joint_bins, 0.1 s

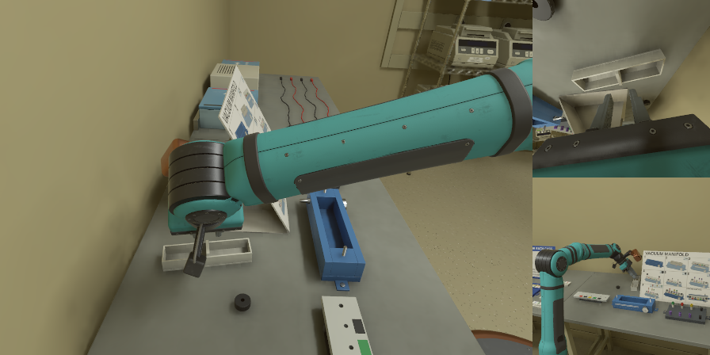R joints 19 12 99 -37 65 90, 715 -353 75, -4 -56 -83, 100 -6 0, 30. Base. Camera 745 104 468, -24 -82 -52, -97 25 6

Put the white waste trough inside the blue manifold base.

128 128 131 127 126 130 69 128 128 128
